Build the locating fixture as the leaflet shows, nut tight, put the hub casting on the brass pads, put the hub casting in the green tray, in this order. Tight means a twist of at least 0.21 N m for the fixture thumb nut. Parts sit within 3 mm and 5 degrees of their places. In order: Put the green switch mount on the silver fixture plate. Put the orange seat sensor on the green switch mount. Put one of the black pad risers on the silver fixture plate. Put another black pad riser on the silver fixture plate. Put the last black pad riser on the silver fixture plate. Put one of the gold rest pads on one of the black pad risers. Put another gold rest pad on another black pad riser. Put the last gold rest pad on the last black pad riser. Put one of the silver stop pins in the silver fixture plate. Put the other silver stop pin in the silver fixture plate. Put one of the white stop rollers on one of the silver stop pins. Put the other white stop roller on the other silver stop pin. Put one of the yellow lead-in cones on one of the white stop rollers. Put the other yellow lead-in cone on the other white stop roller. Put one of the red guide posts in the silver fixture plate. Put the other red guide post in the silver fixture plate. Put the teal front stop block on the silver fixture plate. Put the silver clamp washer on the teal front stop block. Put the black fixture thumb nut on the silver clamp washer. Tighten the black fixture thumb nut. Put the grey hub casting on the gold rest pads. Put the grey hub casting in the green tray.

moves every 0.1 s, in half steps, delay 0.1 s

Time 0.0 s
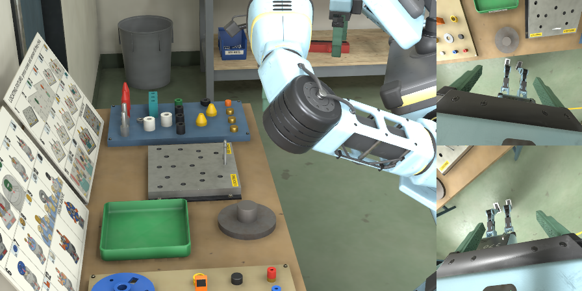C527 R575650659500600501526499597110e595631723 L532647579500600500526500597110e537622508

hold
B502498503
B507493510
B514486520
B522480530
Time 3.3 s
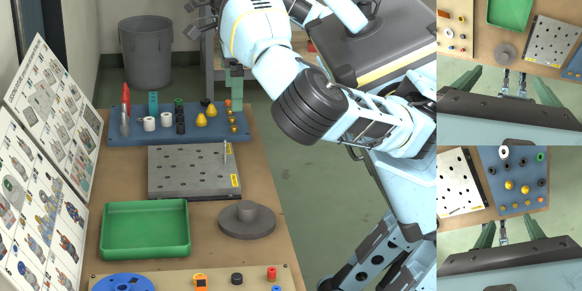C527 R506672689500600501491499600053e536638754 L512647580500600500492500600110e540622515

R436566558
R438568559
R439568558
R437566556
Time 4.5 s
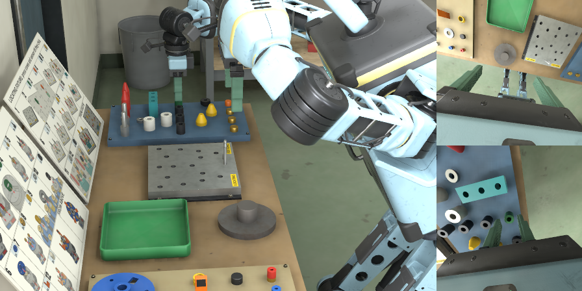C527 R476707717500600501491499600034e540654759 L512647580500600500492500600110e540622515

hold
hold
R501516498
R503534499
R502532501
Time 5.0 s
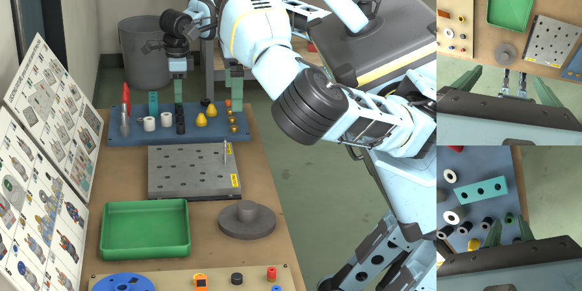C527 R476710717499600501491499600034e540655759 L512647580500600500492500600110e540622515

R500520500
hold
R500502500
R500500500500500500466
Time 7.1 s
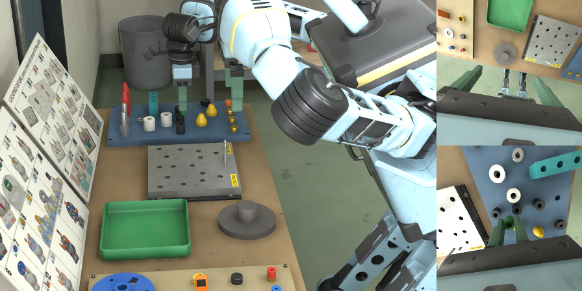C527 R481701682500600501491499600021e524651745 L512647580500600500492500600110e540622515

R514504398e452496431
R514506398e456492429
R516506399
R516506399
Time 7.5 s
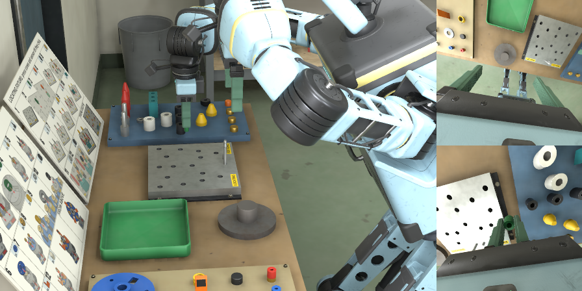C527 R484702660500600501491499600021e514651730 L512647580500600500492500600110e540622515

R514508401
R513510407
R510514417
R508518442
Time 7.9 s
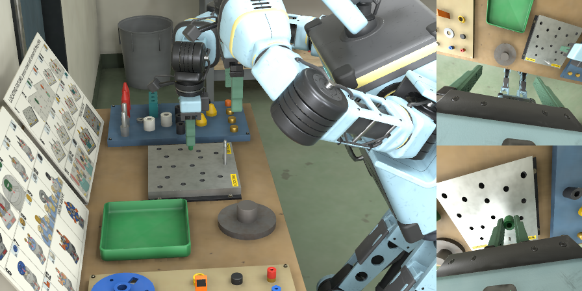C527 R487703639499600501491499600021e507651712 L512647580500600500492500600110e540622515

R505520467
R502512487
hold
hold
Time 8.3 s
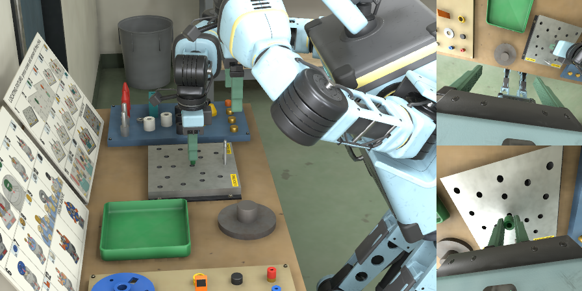C527 R488707630499600500491499600021e505653705 L512647580500600500492500600110e540622515

hold
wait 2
R497502501501500498500
R496506502
R499510502
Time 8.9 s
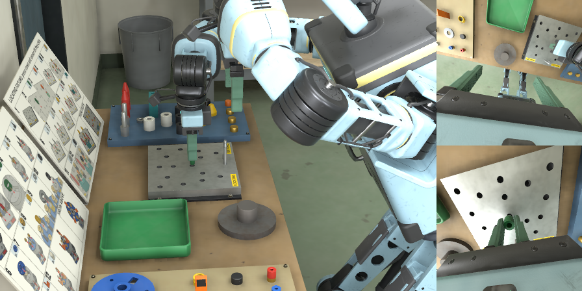C527 R488707630500600501491499600021e505653704 L512647580500600500492500600110e540622515

R500510500
R500512500
R500512500
R500512500
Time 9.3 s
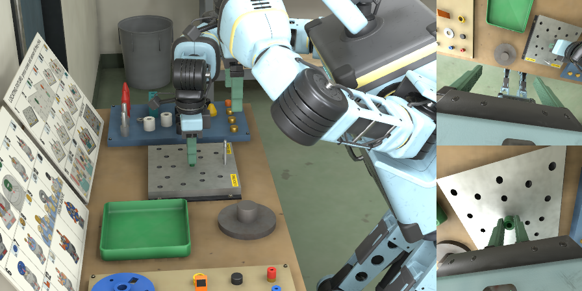C527 R488710630500600501491499600021e505654704 L512647580500600500492500600110e540622515

R500510500
R500510500
R500508500
hold
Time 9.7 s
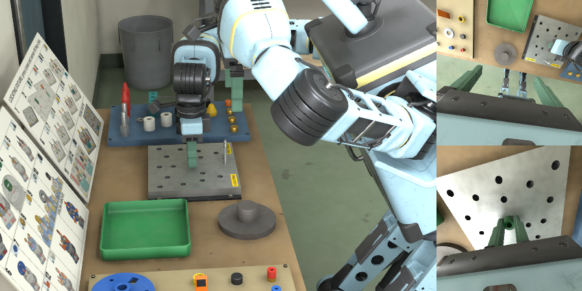C527 R488712630500600501491499600021e505656704 L512647580500600500492500600110e540622515

hold
hold
R500502500500500500515
R500500500500500500511
hold
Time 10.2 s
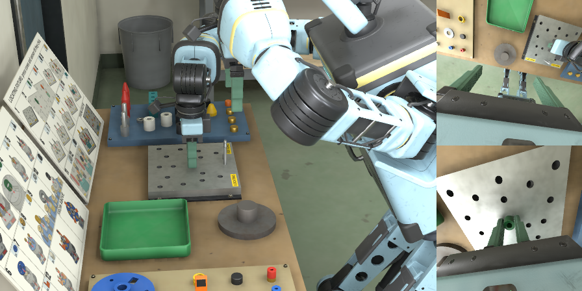C527 R488712630500600501491499600029e505656704 L512647580500600500492500600110e540622515

R500500500
R500496500
R500480500
R502462501
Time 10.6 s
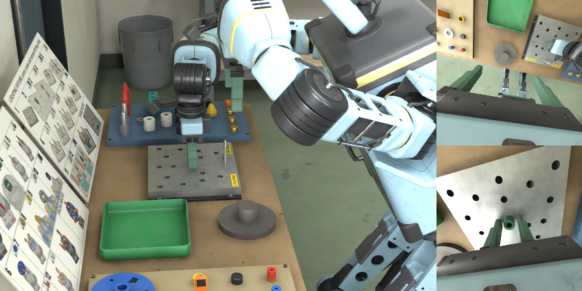C527 R488711630500600501491499600032e505656704 L512647580500600500492500600110e540622515

R503452507e503468507
R505450518
R510464546
R518484573
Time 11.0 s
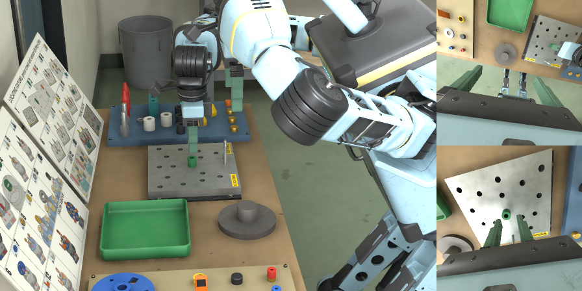C527 R489701633500600501491499600032e505650706 L512647580500600500492500600110e540622515

R522498592
R523504601
R525508602
R526508600e551504593
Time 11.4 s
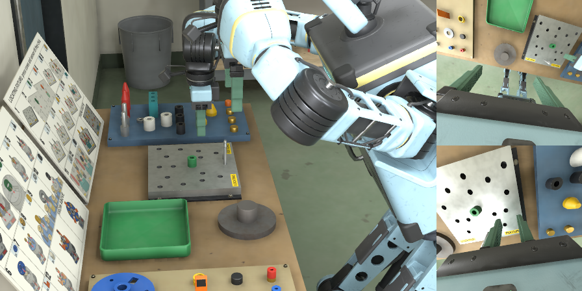C527 R494701653500600500491500600032e511650724 L512647580500600500492500600110e540622515

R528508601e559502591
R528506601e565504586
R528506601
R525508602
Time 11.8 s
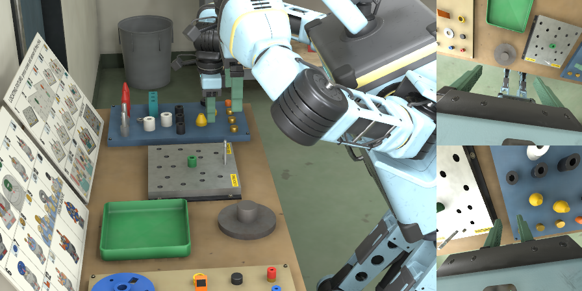C527 R500702675500600500491500600032e524651745 L512647580500600500492500600110e540622515

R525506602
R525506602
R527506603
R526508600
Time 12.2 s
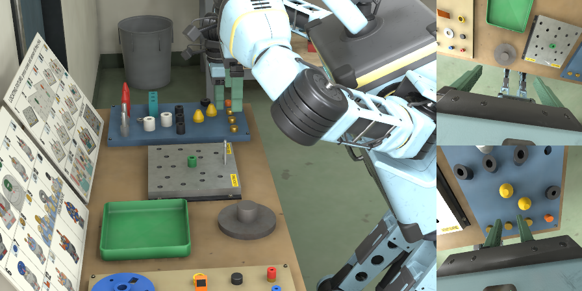C527 R505704698500600500491500600032e542654761 L512647580500600500492500600110e540622515

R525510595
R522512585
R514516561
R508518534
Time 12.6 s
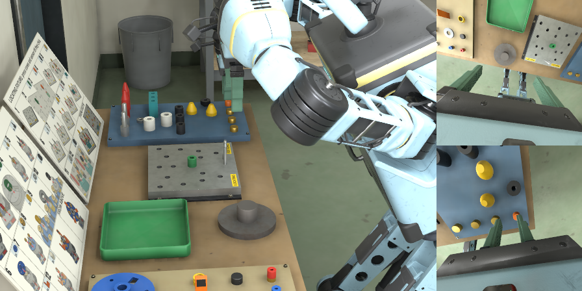C527 R510706717500600500491500600032e563656770 L512647580500600500492500600110e540622515

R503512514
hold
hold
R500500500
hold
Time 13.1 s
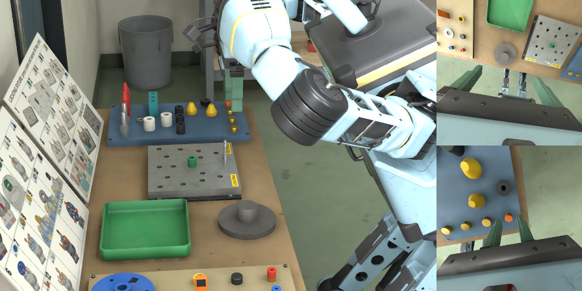C527 R511708720500600501491499600032e567656772 L512647580500600500492500600110e540622515

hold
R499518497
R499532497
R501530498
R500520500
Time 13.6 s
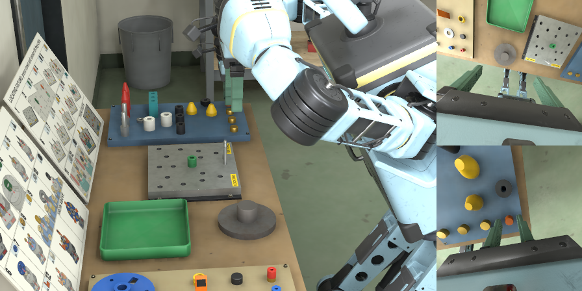C527 R511712720500600501491499600032e567657772 L512647580500600500492500600110e540622515

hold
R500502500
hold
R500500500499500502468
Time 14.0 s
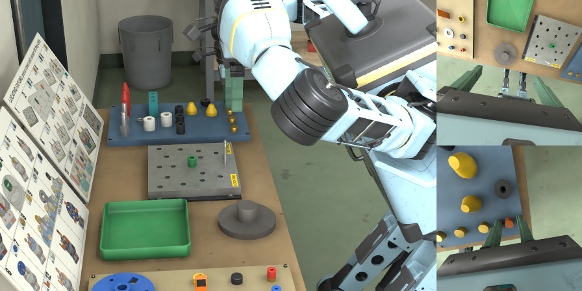C527 R511714720500600501491499600032e567657772 L512647580500600500492500600110e540622515

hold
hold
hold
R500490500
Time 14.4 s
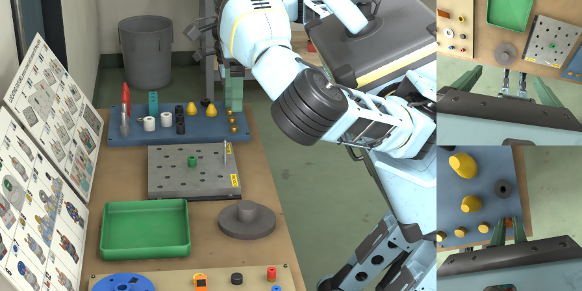C527 R511714720500600500491500600016e567657772 L512647580500600500492500600110e540622515

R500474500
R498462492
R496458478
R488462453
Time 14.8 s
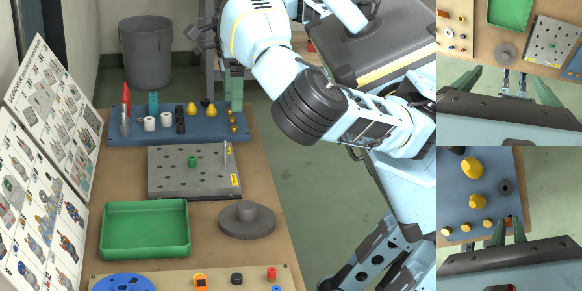C527 R511708718499600500491500600016e567656772 L512647580500600500492500600110e540622515

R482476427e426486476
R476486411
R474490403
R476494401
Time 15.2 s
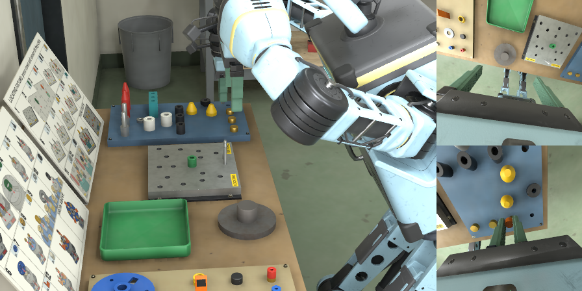C527 R507703702500600501491499600016e552654766 L512647580500600500492500600110e540622515

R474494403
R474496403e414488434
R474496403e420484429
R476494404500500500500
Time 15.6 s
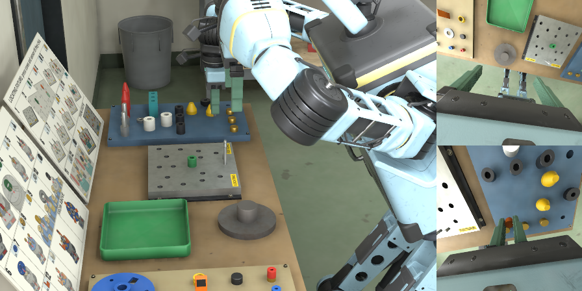C527 R501702681500600501491499600016e532652753 L512647580500600500492500600110e540622515

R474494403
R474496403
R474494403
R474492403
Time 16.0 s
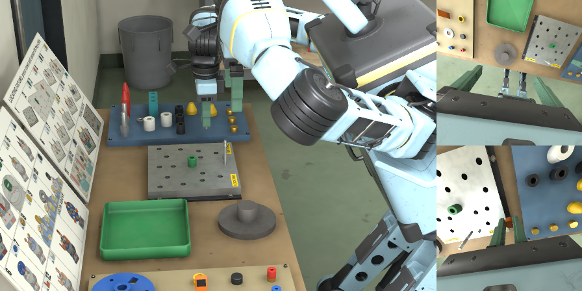C527 R495701660500600501491499600016e517651735 L512647580500600500492500600110e540622515

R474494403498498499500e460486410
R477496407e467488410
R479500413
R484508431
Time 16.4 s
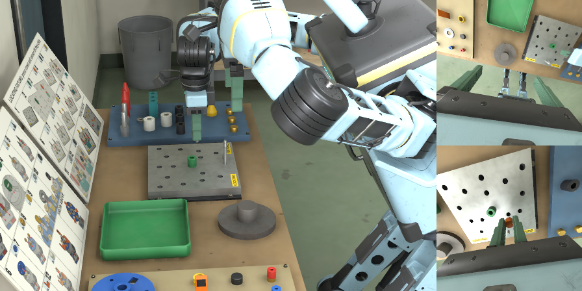C527 R490700639501600501491499600016e508649715 L512647580500600500492500600110e540622515

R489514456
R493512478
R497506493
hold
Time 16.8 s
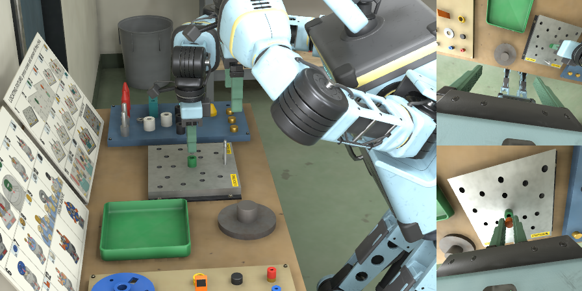C527 R488702630501600500491500600016e505650705 L512647580500600500492500600110e540622515

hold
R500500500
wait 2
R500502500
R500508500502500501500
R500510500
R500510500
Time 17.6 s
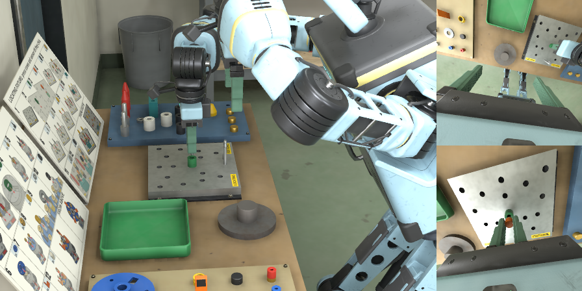C527 R488703630500600501491499600016e505650704 L512647580500600500492500600110e540622515

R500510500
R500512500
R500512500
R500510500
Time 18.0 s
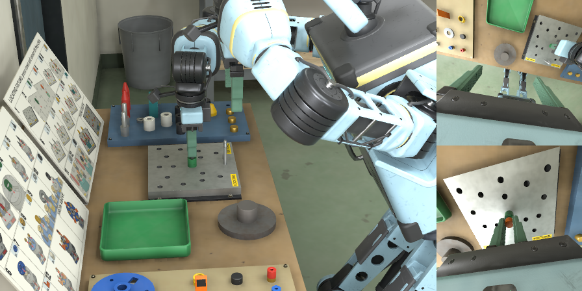C527 R488705630500600501491499600016e505652704 L512647580500600500492500600110e540622515

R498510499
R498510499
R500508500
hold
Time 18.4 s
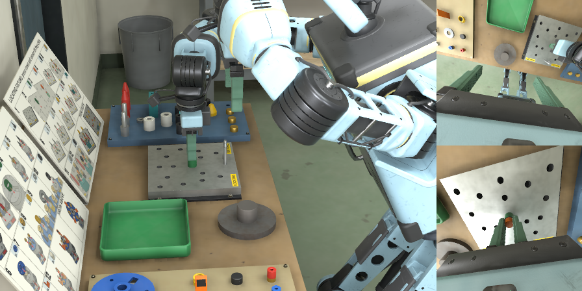C527 R488707630500600501491499600016e505653704 L512647580500600500492500600110e540622515

R500506500
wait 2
R500504500
R500502500501500498514
R500500500500500500508
hold
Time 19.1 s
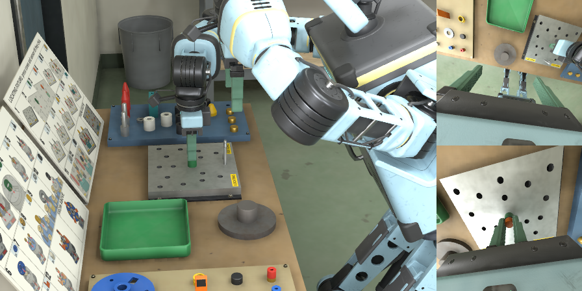C527 R488707630500600501491499600019e505653704 L512647580500600500492500600110e540622515

hold
R500496500
R500482500
R501466503
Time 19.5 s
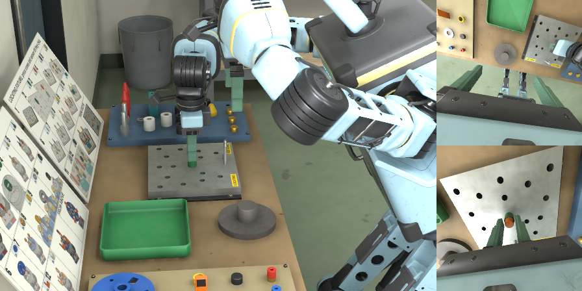C527 R488707630500600501491499600024e505653704 L512647580500600500492500600110e540622515

R498460513
R494464530501500498503
R488480557
R484494581500502500508
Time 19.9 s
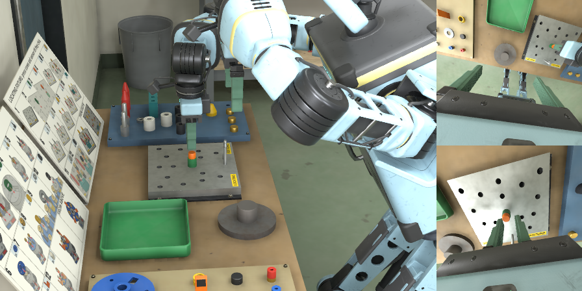C527 R487700633500600501491499600027e506649707 L512647580500600500492500600110e540622515

R483504595
R483508600
R481510599e533504576
R481512599e537502574
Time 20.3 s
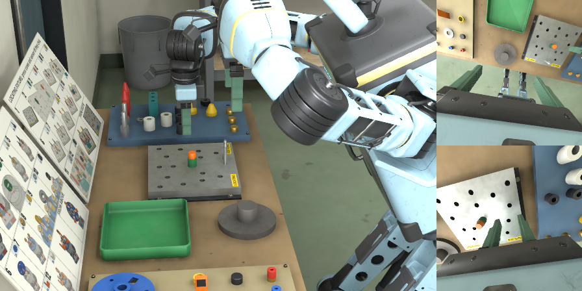C527 R484700653500600501492499600035e511650724 L512647580500600500492500600110e540622515

R483514592
R485516582
R491518556
R496518531
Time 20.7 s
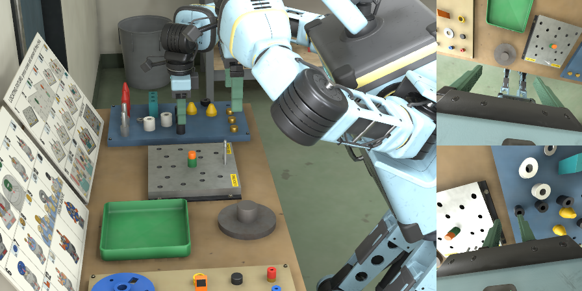C527 R480703673500600501491499600035e518652738 L512647580500600500492500600110e540622515

R497512512
R498506503
hold
hold
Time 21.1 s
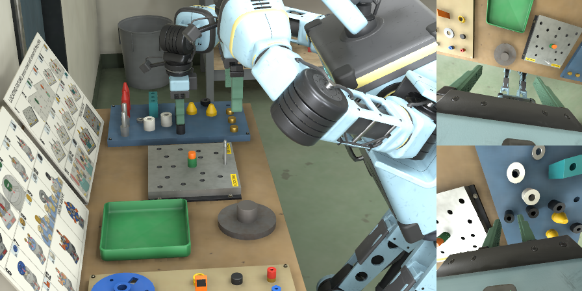C527 R479705677500600501491499600035e520653741 L512647580500600500492500600110e540622515

R501498498499500502500
hold
hold
hold
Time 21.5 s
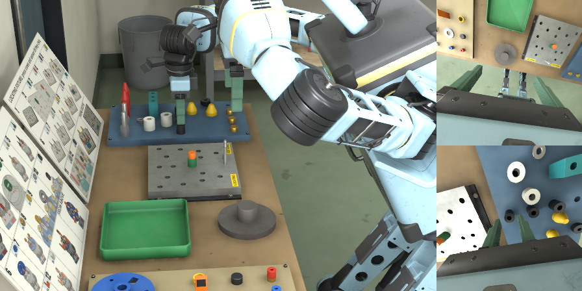C527 R479705677500600501491499600035e520653741 L512647580500600500492500600110e540622515

R499514502
R499526502
R500532500
R500528500
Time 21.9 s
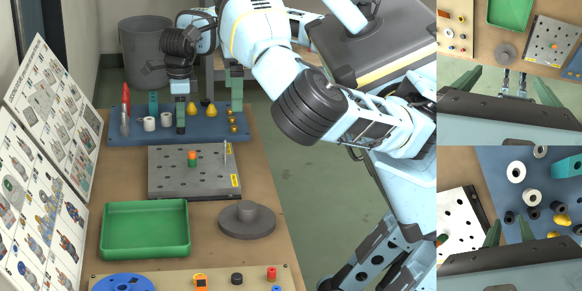C527 R479708677500600501491499600035e521655741 L512647580500600500492500600110e540622515

R500520500
R500512500
hold
hold
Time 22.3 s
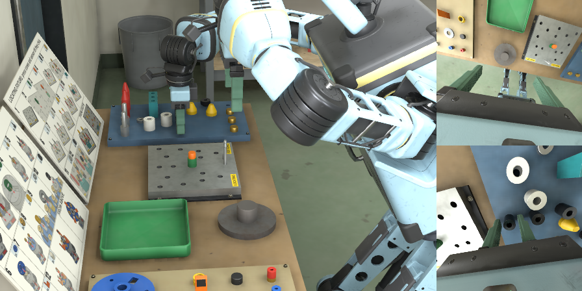C527 R479712677500600501491499600035e521657741 L512647580500600500492500600110e540622515

R500500500500500500465
hold
hold
hold
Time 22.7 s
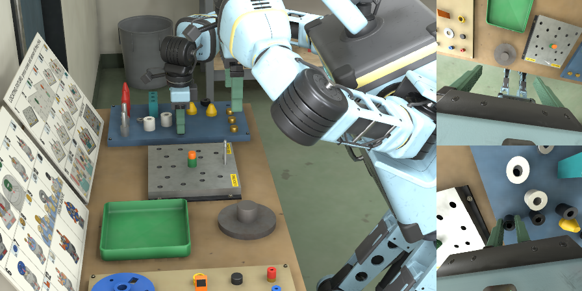C527 R479713677500600501491499600024e521657741 L512647580500600500492500600110e540622515

R500498500
R500484500
R501466498
R502454494
R504448483e492472487
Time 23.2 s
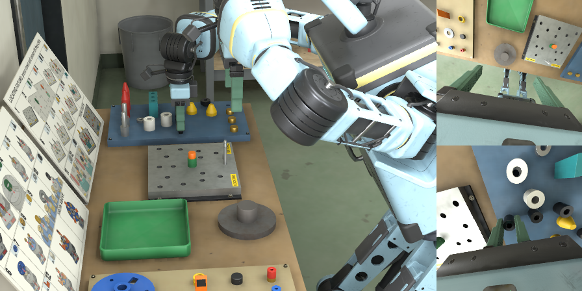C527 R479709677500600501491499600023e521655741 L511647580500600500492500600110e540622515

R513458456e482474473
R520470429e472478456
R525480410
R525484403
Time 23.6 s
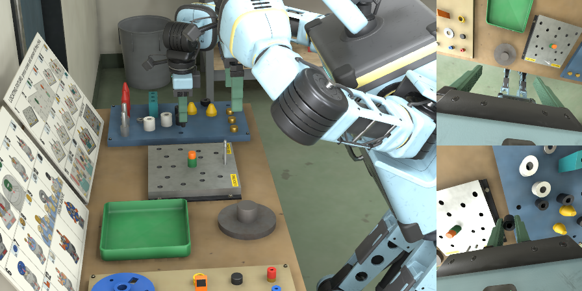C527 R482700668500600501492499600023e517650735 L512647580500600500492500600110e540622515

R526488402501500498500
R526486402
R527488400
R526492402
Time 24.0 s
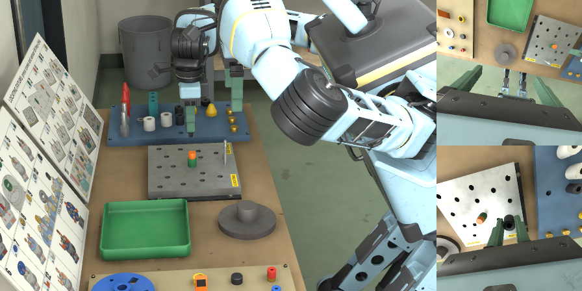C527 R487697646500600502492498600023e509648719 L512647580500600500492500600110e540622515

R527498404
R524504412e487494423
R517522436e492502444
R509538465
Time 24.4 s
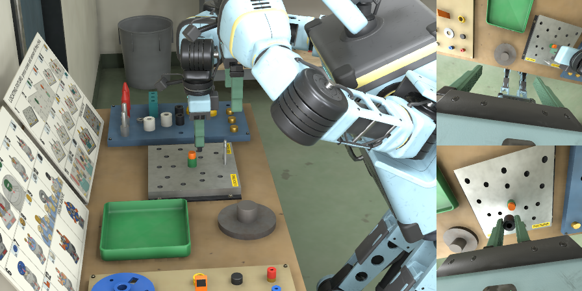C527 R493697626500600502491498600023e505647700 L512647580500600500492500600110e540622515

R503542488
R501536496
R500520500
hold
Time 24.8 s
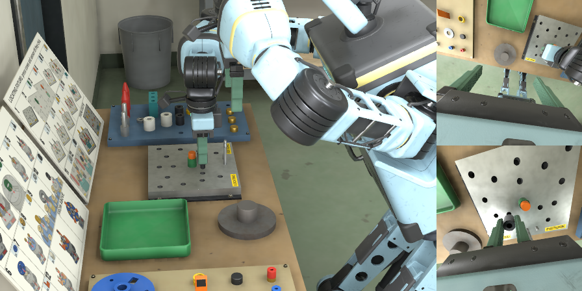C527 R494705621500600501491499600023e504651696 L511647580500600500492500600110e540622515

hold
hold
hold
R500502500498500499500
R498504499
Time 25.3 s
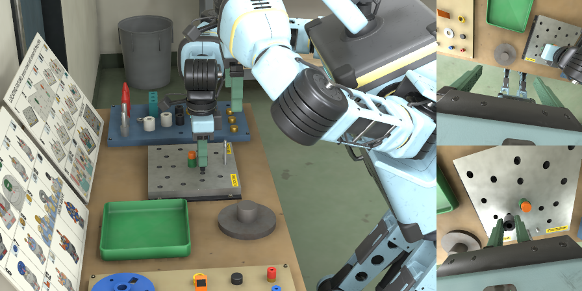C527 R494706621500600501491499600023e504651696 L512647580500600500492500600110e540622515

R498508499
R500510500
R500510500
R500510500
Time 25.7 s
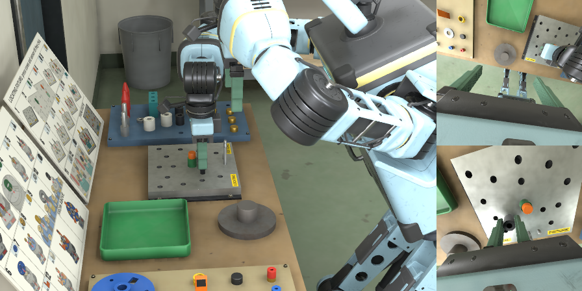C527 R494708621501600500491500600023e504652696 L512647580500600500492500600110e540622515

R500510500
R500510500
R500510500
R500512500
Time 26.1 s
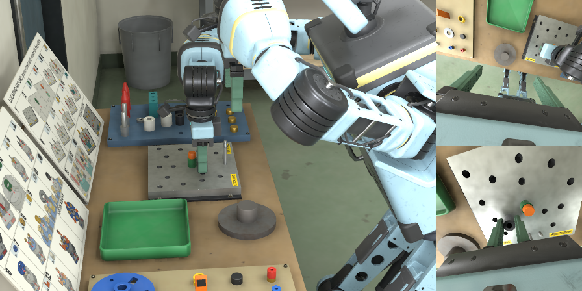C527 R494710621500600501491499600023e504654696 L512647580500600500492500600110e540622515

R500508500
R500504500
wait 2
R500502500
R500500500500500500515
R500500500500500500511
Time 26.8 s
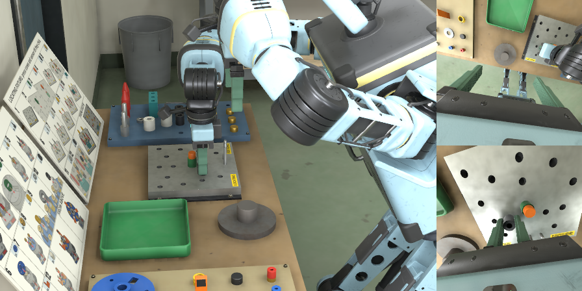C527 R494711621500600500491500600023e504654696 L512647580500600500492500600110e540622515

hold
hold
R500496500
R500480500
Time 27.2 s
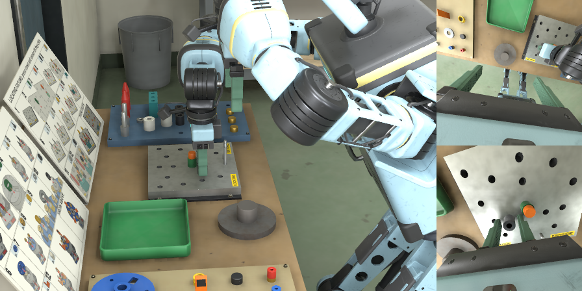C527 R494711621500600501491499600034e504654697 L512647580500600500492500600110e540622515

R500458500
R501442503
R498438511
R492454536
